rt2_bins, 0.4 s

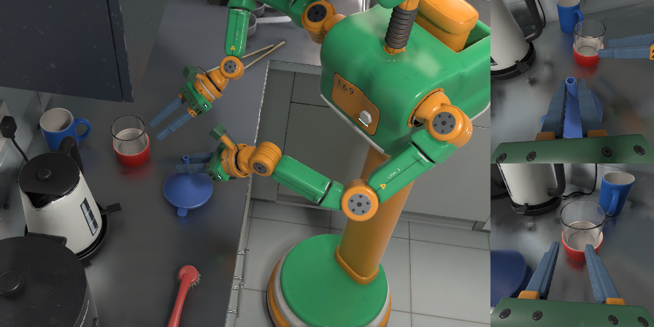R 410 -338 903, 86 -13 -50, -21 -97 -12, 40. L 432 -192 936, 39 -73 -56, -87 -49 5, 16. Camera 889 555 2071, -40 -47 -79, -80 60 4

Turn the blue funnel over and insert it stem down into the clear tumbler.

0 120 152 142 171 101 126 128 135 138 143 104 166 147 255
